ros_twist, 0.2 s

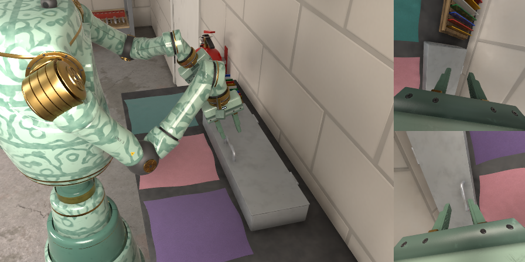R 488 -90 159, 31 -1 -95, -95 0 -31, 40. L 499 146 192, 64 0 -77, 77 0 64, 40. Base. Camera 160 -998 861, 19 78 -59, 97 -24 0

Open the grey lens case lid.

right_twist: {linear: {x: 0.000, y: 0.034, z: -0.075}, angular: {x: 0.01, y: 0.13, z: 0.00}}
right_gripper: {position: 0.040}
left_twist: {linear: {x: 0.036, y: -0.065, z: 0.072}, angular: {x: 0.00, y: 0.00, z: 0.00}}
left_gripper: {position: 0.040}
cmd_vel: {linear: {x: 0.000, y: 0.000}, angular: {z: 0.00}}
